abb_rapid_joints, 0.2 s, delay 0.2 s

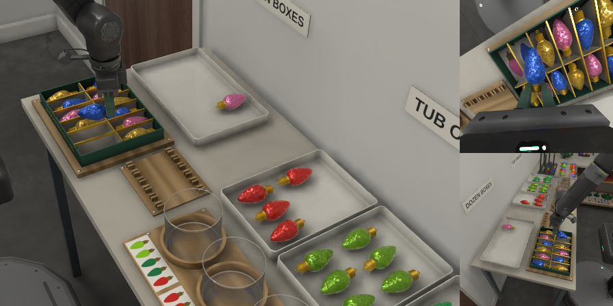R joints -11 42 109 0 28 -148, 446 9 858, 0 0 -100, 36 93 0, 19. Torso joints 490. Base. Camera 54 -1092 1722, 42 63 -66, 85 -53 4
MoveAbsJ [-11.0,42.3,109.4,0.0,28.2,-147.6], vmax, fine, tool0;
g_MoveTo 19.4;
Set_torso [490.3];
Set_base [0.0,0.0,0.0];

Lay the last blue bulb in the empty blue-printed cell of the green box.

MoveAbsJ [-12.2,43.3,113.2,0.7,23.7,-168.4], vmax, fine, tool0;
g_MoveTo 17.4;
Set_base [0.0,-0.1,0.0];
